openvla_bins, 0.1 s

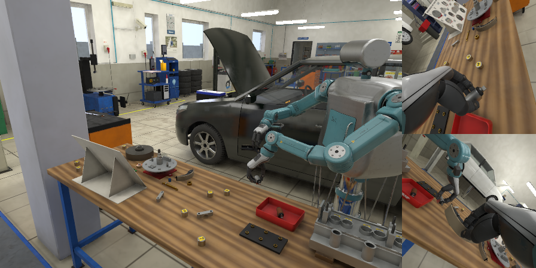R 311 71 1423, -25 97 4, -64 -14 -75, 1, tips 15 39 125, 24 55 126, 7 55 125. L 275 220 1237, 20 93 31, 98 -20 0, 19, tips 16 -27 124, 24 -62 125, 6 -62 125. Base. Camera 715, 1 -95 -31

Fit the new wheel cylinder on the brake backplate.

128 128 128 128 128 128 0 128 128 128 128 128 128 128 128 128 129 127 132 128 128 128 12 128 128 128 128 128 128 128 128 128 128 128 128
